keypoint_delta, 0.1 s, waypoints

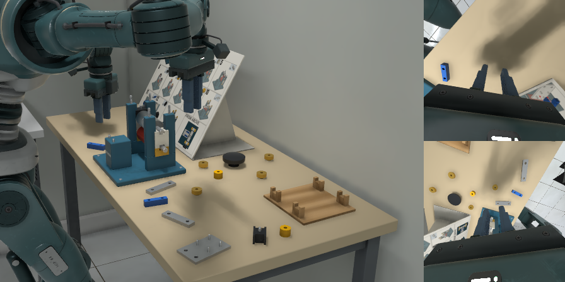R -38 366 1191, 0 100 1, -51 1 -86, 21. L -312 527 1589, 0 100 -1, 38 1 93, 30. Base. Camera 576, 0 35 94, 100 -1 0

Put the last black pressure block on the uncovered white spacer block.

R554540417513501486487501510 L500499500 B501501500
